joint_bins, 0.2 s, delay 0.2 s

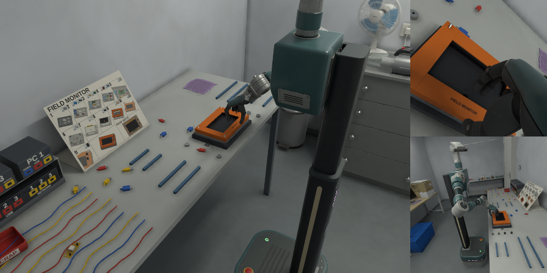R joints 18 63 -64 133 5 -69 77, 363 -167 883, 0 0 -100, 100 0 0, 43, tips 15 18 124, 23 76 125, 6 76 125, -10 41 66, -21 39 60. Torso joints 802. Base. Camera -233 1048 1715, 44 -70 -57, -85 -52 -2

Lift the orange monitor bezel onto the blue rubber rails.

126 126 127 125 125 130 129 116 128 128 128 128 128 128 128 128 128 128 128 128 128 128 128 128 128 128 128
